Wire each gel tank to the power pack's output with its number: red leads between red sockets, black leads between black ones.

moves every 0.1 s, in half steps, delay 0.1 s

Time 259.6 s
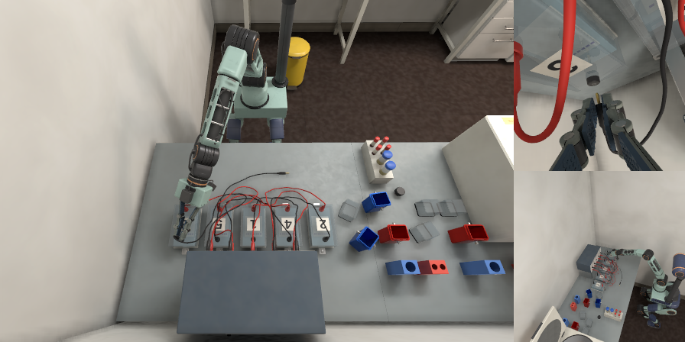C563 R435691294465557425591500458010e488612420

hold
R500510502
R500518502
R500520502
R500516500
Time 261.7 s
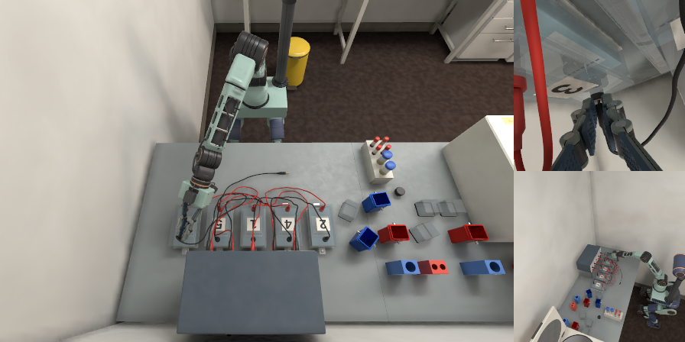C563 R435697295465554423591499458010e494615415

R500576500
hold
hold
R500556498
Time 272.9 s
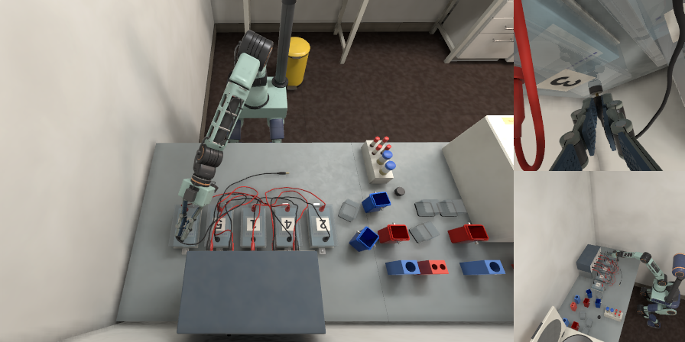C563 R435695295464551422591499457010e498615415

R500542500
R500556500
R500550500
R500548502510500496500
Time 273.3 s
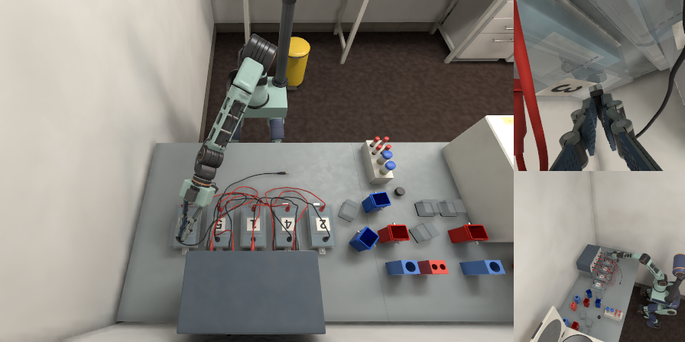C563 R435696295464547419591498458010e502618412

hold
hold
R500526502
R500508502
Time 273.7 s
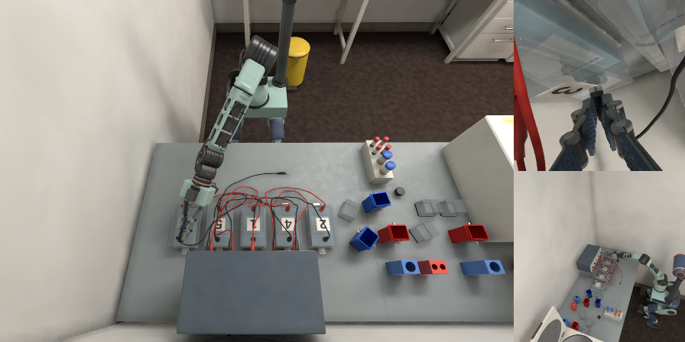C563 R435697295464547419591498458010e501617413

R500500502
R500496502
hold
hold
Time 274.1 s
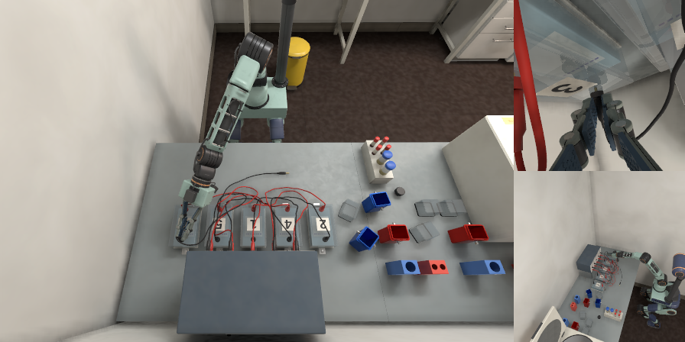C563 R435696295464551422591498458010e498615415

R500496502500500500514
hold
hold
hold
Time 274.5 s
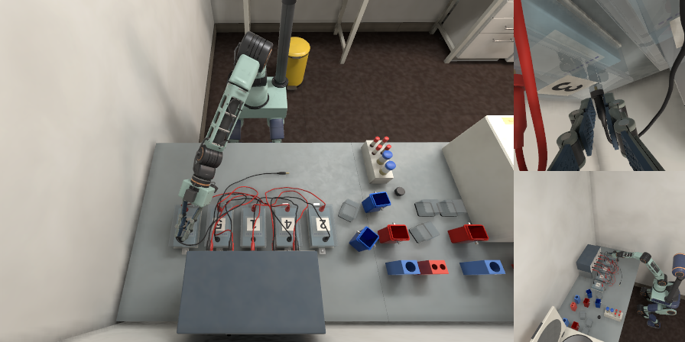C563 R435696295464551422591498458024e497615415

hold
hold
R510486521508500497500
R522468543515500495500
R527448564517500495500
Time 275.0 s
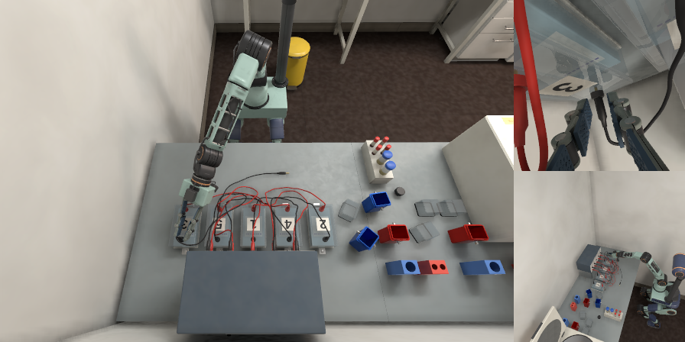C563 R436694298465554424591499458024e494610422

R535444573519500495500
R541434586519498495500
R550434591519494495500
R562450587521482494500
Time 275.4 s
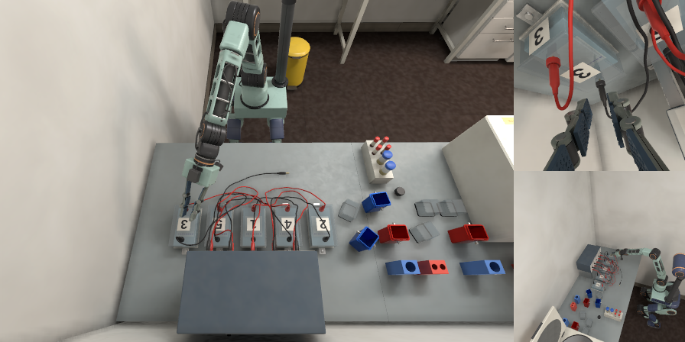C563 R444681315467565431591501458024e488600444

R574470577523466490500
R580492563526454485500
R581506547526448483500
R579512535517444483500
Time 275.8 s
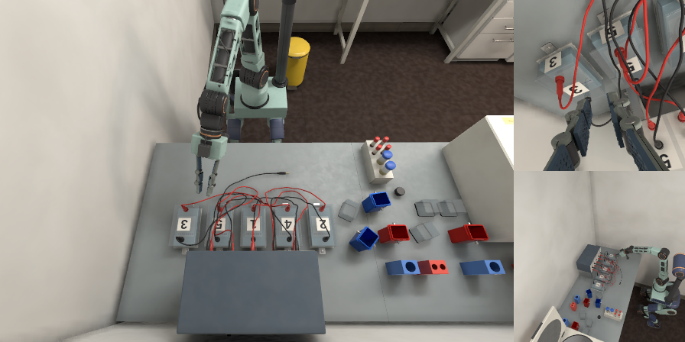C563 R459675331489578438599501483024e488597456

R575510534509442482500
R571510535502442486500
R569510533496442489500
R569510533493442493500
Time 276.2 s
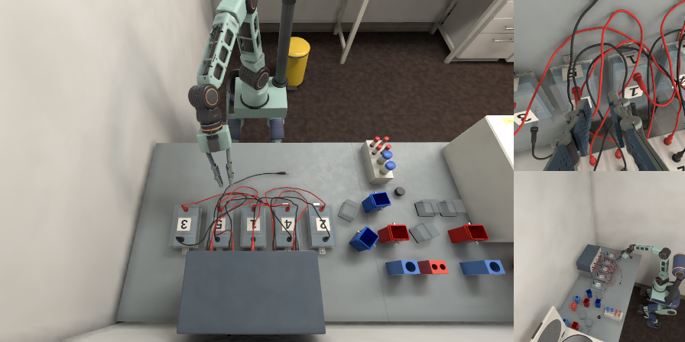C563 R475678338521581445597491524024e487597457

R567512533491444495500
R567512535490444500500
R567512535490442502503
R567510535493442505500
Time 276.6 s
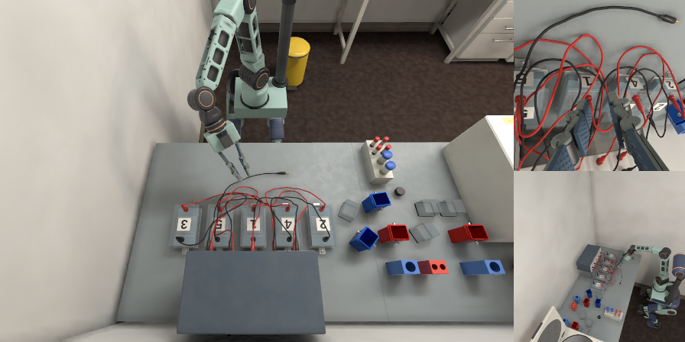C563 R489680346544577453578493562024e485597456

R567512535493444507500
R569514537491444510500
R569518537493444509500
R573528536497446509500
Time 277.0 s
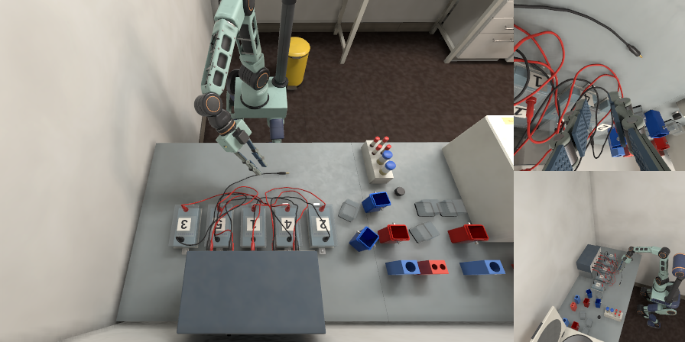C563 R504683354555578470546502589027e485598454

R573540534501448508500e478510467
R563556526503456508500
R545570515505466505500
R534570508505478503500
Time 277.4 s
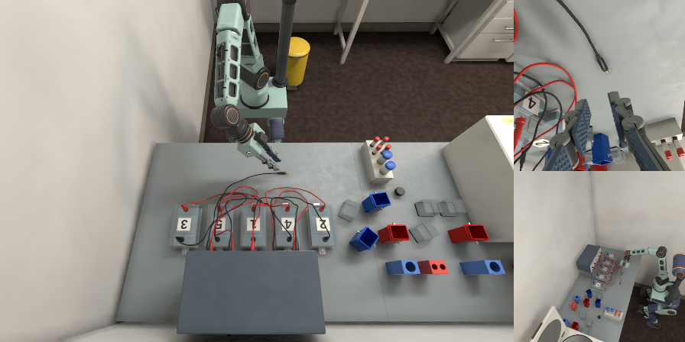C563 R518693360557581491512503599027e479601444

R523560502502486502500
R513536502
hold
R500500500500500500500
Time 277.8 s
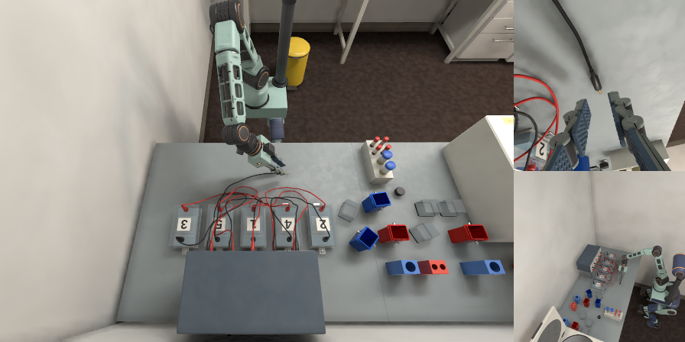C563 R523704361557582498502501600027e477604438

hold
R500502498500500500496
R502518500500496500500
R506542497500490500500
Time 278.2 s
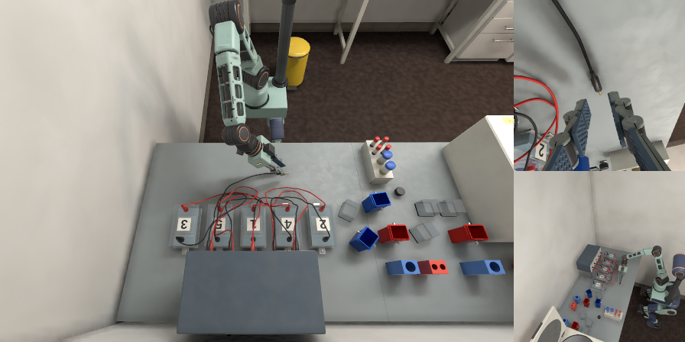C563 R523705361557582498502501600023e476605437

R506542497500490500500
R502528500
R500514502
R500510500
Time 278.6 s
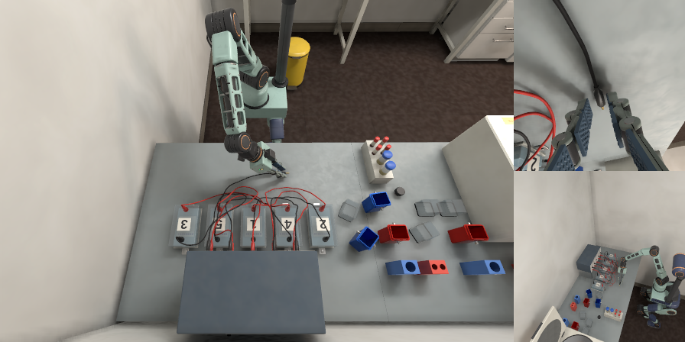C563 R524712360557582502496501600023e474607432

R500506500
hold
R500506500500500502490
R500506500500500502490
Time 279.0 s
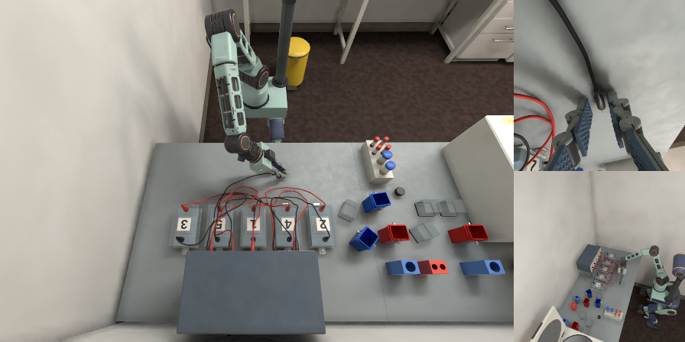C563 R524712360557582502496501600022e474608432

R500506500500500500490
R500506500500500500486
hold
hold
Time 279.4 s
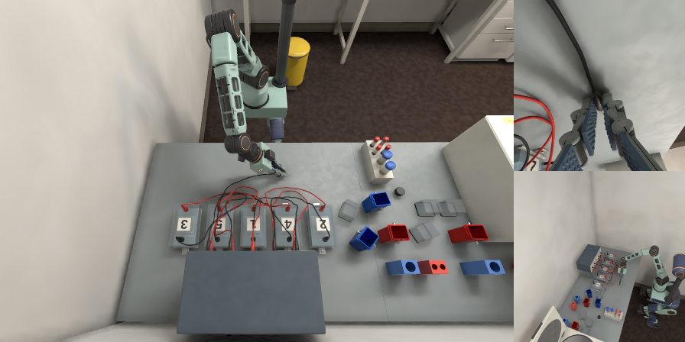C563 R524713360557582502496500600010e473608432

hold
hold
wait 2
R484480499500506500500
R467454496500514500500
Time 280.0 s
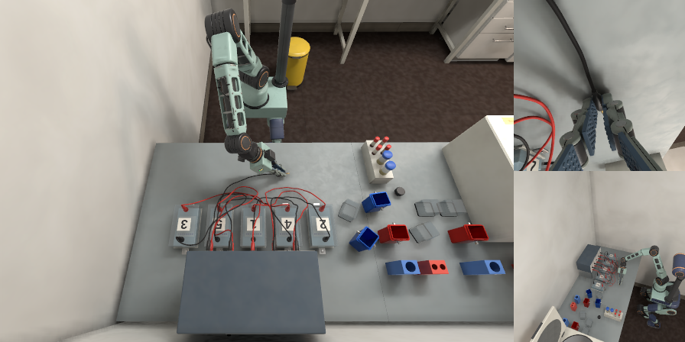C563 R523712360557582502497500600010e474607433

R454426492500524500500
R450416482500534500500
R451414464500544500500
R459424450500552500500
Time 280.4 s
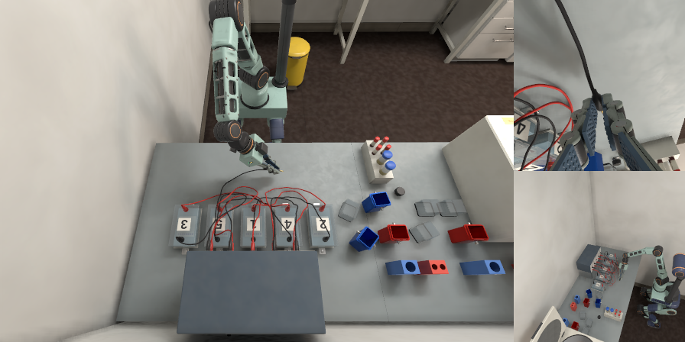C563 R513696357556582489518501598010e479601445

R470434442500556500500
R474442442500558500500
R476446441500558500500
R476450441500558500500
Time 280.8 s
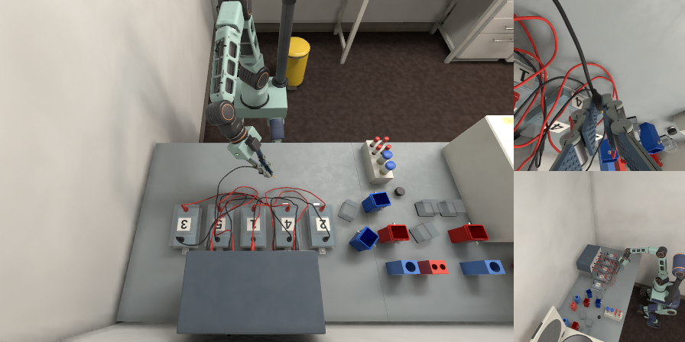C563 R506682345547582467557500582010e485598451

R478450443498558500500
R476450441498558500500
R475448439500558500500
R476452433500558500500
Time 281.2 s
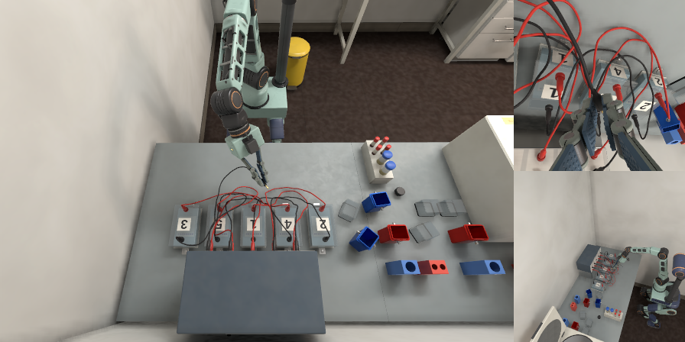C563 R501671332529582450586501552010e489598453

R476454417500558500500
R478462404498556500500
R483482391498544500500
R491500390498530500500
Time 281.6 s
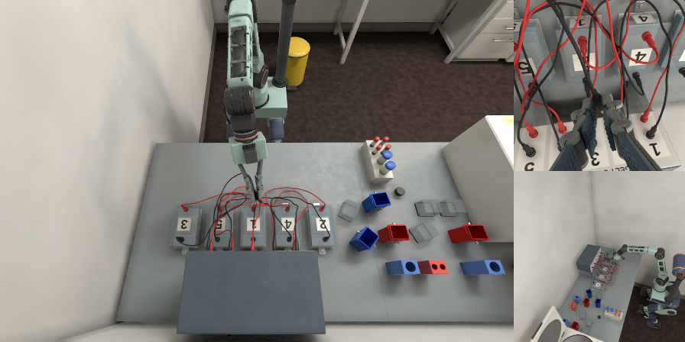C563 R497662314507582443599500513010e488602438

R493516398498518498500
R498520415498510498500
R499516435498506500500
R500512455498504500500
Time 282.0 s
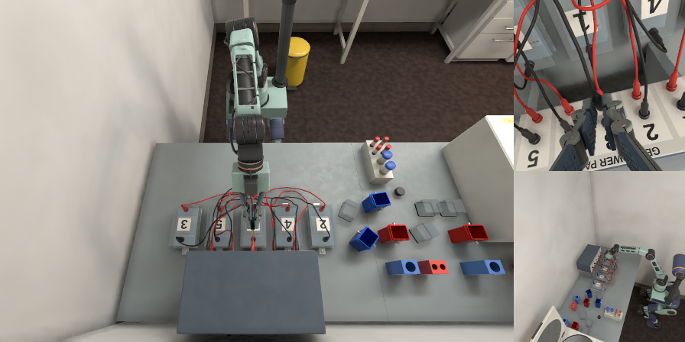C563 R496664293501582443600500501010e489612420

R500506476
hold
hold
hold
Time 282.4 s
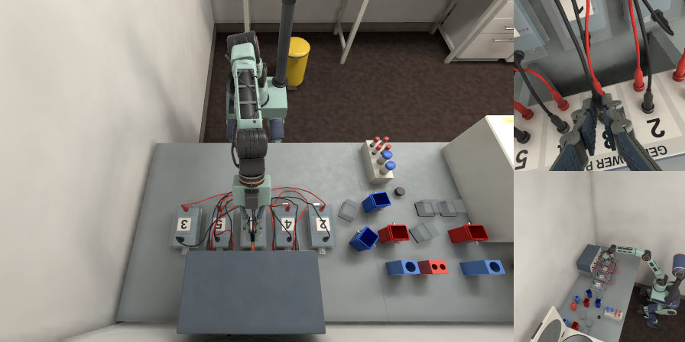C563 R496665289500581442600500500010e489614417

R501500496
R500500490
R500502486
R500502486
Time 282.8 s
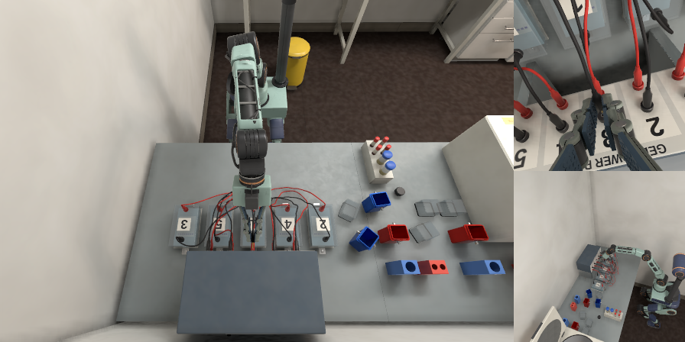C563 R496665287500581442600500500010e489616415

R500500488
R500500490
R501502492
hold
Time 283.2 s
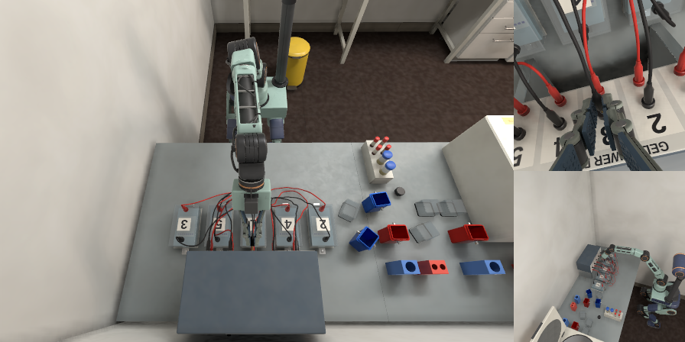C563 R495665285500581442600500500010e490617413

hold
R502500486
R502500475
R501502471
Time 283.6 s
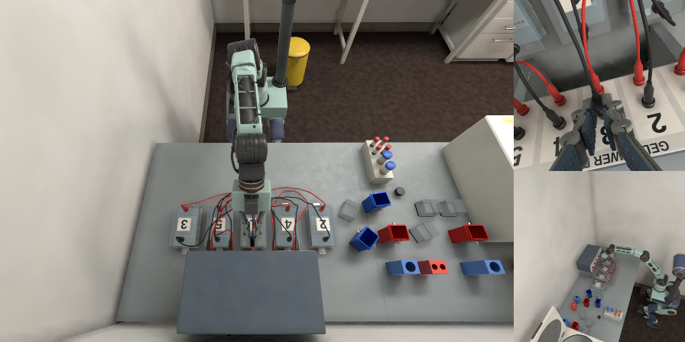C563 R495665284500582442600500499010e490620410

R501502471
R502502473
hold
hold
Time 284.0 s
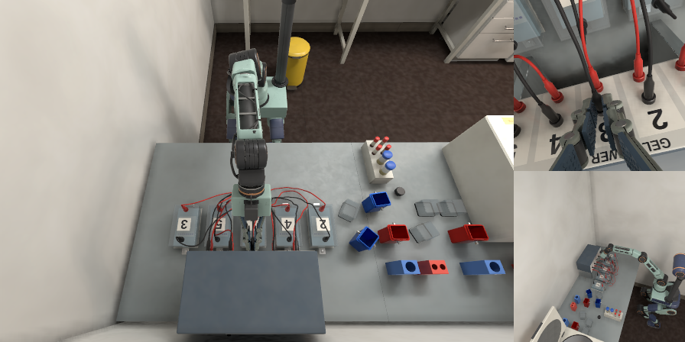C563 R495665282500583444600500500010e490622407

R502502487
R501502496
R502502500
R502502502
